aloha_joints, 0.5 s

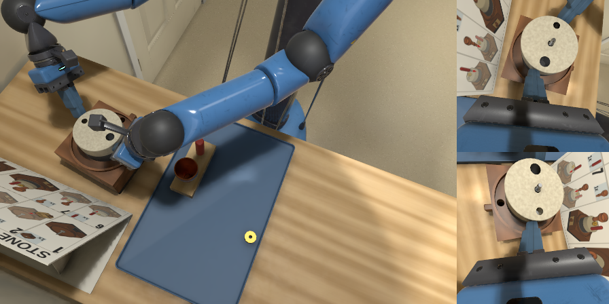R joints 20 13 88 35 -95 62, 551 -251 123, 27 52 -81, 92 11 37, 0. L joints -23 24 72 29 -76 124, 568 -107 125, 12 -57 -81, -98 -22 1, 0. Torso joints 792. Base. Camera 703 234 805, -36 -19 -91, -56 82 5
[-0.403, 0.417, 1.262, 0.511, -1.324, 2.157, 0.00, 0.351, 0.232, 1.528, 0.617, -1.652, 1.091, 0.00, 0.792, 0.000, 0.000, 0.000]

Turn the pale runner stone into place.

[-0.413, 0.416, 1.263, 0.525, -1.319, 2.159, 0.00, 0.343, 0.250, 1.496, 0.632, -1.660, 1.069, 0.00, 0.792, 0.000, 0.000, 0.000]
